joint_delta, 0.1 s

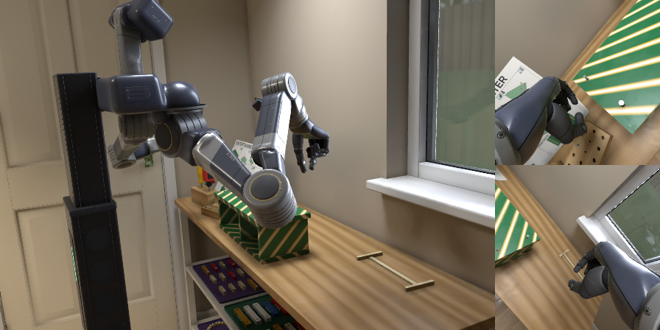R joints 71 70 -51 123 74 -99 23, 403 -260 1092, 0 0 -100, 97 26 0, 7, tips 15 31 125, 15 62 125, 6 44 74, -10 40 66, -21 39 60. L joints 87 63 -85 96 77 -61 -22, 468 367 915, 2 -2 -100, -91 42 -2, 8, tips 18 -30 106, 18 -64 108, 6 -43 74, -10 -40 66, -21 -39 59. Torso joints 591. Base. Camera -253 -1188 1330, 45 87 -20, 88 -47 -6

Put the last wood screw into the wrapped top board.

R499501501499501499501501t500500500i501500500m500501500r500500500l501500499 L502489508408540506391501t500500500i500500500m500500499r500500500l500500500 T499 B500500500
